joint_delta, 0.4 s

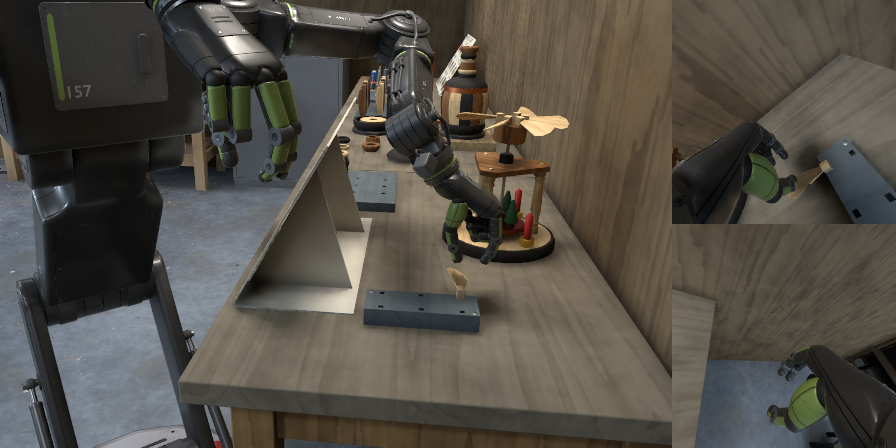R joints 101 21 -84 97 -112 81 -116, 523 5 320, 0 1 -100, 97 23 0, 45, tips 15 17 124, 24 77 126, 6 77 125, -10 40 66, -22 40 59. L joints 75 77 -100 115 37 -73 102, 427 434 79, 0 0 -100, -66 -75 0, 14, tips 15 -26 125, 15 -67 125, 6 -43 74, -10 -41 66, -21 -39 60. Torso joints 452. Base. Camera 1004 -238 464, -76 54 -36, 57 82 1

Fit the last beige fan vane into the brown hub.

R500500500500500500500501t500500500i500500500m500499500r500500500l500500500 L481424506480490464546501t500499500i500500500m500500500r500500500l500500500 B500500500
